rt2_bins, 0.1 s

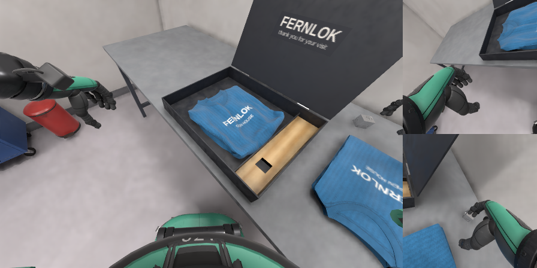R 410 -673 122, 2 1 -100, 97 -26 1, 69, tips 15 5 124, 23 89 126, 6 89 125, -10 40 66, -21 39 60. L 418 252 187, -1 0 -100, -99 17 1, 55, tips 15 -12 124, 21 -82 125, 4 -82 126, -13 -82 122, -27 -84 109. Base. Camera 144 -4 460, 58 -3 -81, -5 -100 1

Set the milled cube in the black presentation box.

0 136 120 124 127 129 124 72 128 128 128 128 128 128 128 128 128 128 128 128 128 128 128 128 128 128 128 128 128 109 128 128 128 128 128 128 128 128 128 128 128 128 128 128 128 128 128 128
